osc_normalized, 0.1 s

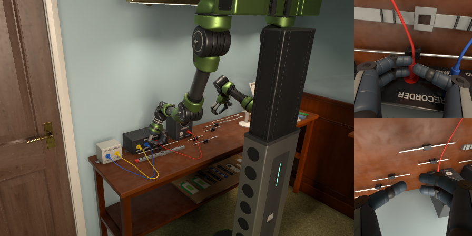R 441 -245 194, 25 11 -96, 3 99 12, 20, tips 0 -19 130, 12 18 131, -12 18 130. L 558 148 38, 4 -13 -99, 8 99 -13, 1, tips 0 8 126, 12 -9 130, -12 -11 131. Base. Camera -715 1006 820, 73 -58 -37, -61 -79 2

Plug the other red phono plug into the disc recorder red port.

[0.000, 0.000, 0.000, 0.000, 0.000, 0.000, 0.68, 0.000, 0.000, 0.000, 0.000, 0.000, 0.000, 0.000, 0.000, 0.000, 0.000, 0.000, 0.000, 0.000, 0.000, 0.000, 1.00, 0.000, 0.000, 0.000, 0.000, 0.000, 0.000, 0.000, 0.000, 0.000, 0.000, 0.000, 0.000]
